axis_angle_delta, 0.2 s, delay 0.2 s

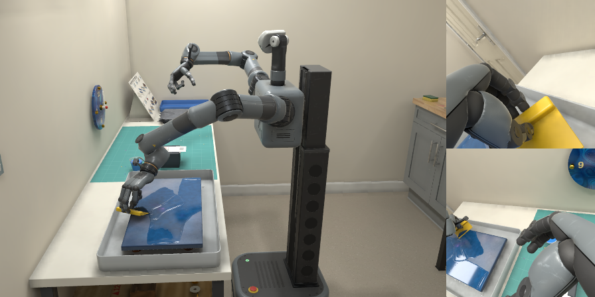R 457 -170 386, -32 72 -62, 94 17 -30, 78, tips 17 -1 123, 28 94 125, 6 94 125, -13 40 67. L 641 430 79, 18 30 -94, -44 -83 -35, 14, tips 18 -34 122, 25 -65 125, 6 -65 124, -14 -43 56. Base. Camera 395 1717 764, -6 -94 -34, -100 6 0

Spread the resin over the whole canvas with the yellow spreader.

right position: 0.0 0.1 0.0; rotation: -0.97 -0.01 0.24 0.1; gripper: 7.8; thumb: 0.0 0.0 0.1; index: 0.0 0.0 0.0; ring: 0.0 0.0 0.0
left position: -1.9 9.3 -0.1; rotation: 0.03 -0.04 1.00 6.6; gripper: 0.0; thumb: 0.2 -1.5 -0.5; index: -0.1 1.0 -0.3; middle: 0.0 0.9 -0.4; ring: 0.0 0.0 0.0
base: 0.0 0.0 0.0
